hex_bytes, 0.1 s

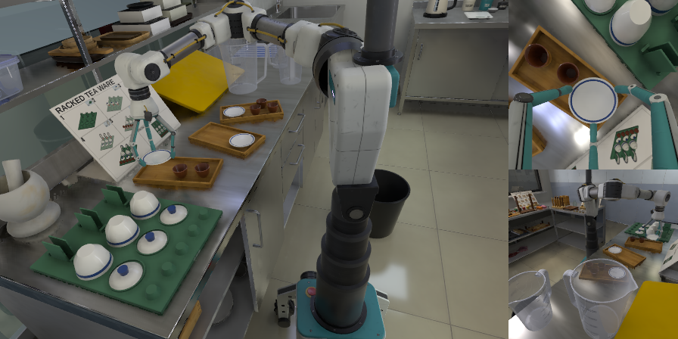R -376 546 861, -2 100 -7, -100 -2 6, 93, tips 0 -53 199, 46 27 199, -45 27 200. Base. Camera 1475, -5 59 81, 100 9 0

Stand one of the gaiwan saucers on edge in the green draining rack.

9418A37DF7A59297A58D1800800800800800800800800800800800800
